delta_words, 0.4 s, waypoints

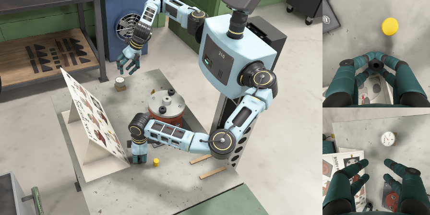R -117 903 1141, -36 93 -12, 81 37 45, 31, tips 18 -23 131, 19 23 131, -19 24 131, -19 -24 131. L -27 1052 729, 0 100 0, 12 0 -99, 0, tips 19 3 129, 19 -9 130, -19 -12 131, -19 10 131. Base. Camera 1073, 5 71 70, 100 -6 0

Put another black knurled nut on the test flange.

R right 0t500500500m500500500r500500500 L up 34 tipnear 2 tipleft 9t499493497i500514494m500517492r500482492 B500500500
